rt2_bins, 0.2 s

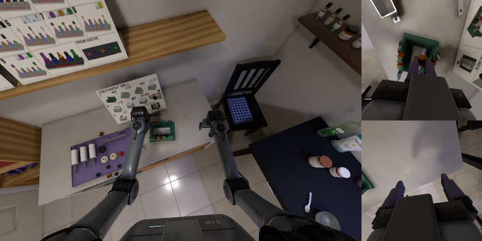R 468 -208 117, 0 0 -100, 0 -100 0, 94. L 495 197 154, 0 0 -100, 100 6 0, 18. Base. Camera 216 -3 940, 36 -2 -93, -6 -100 0

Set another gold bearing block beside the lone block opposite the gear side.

0 128 128 128 128 128 128 0 152 98 126 128 128 122 255 128 128 128
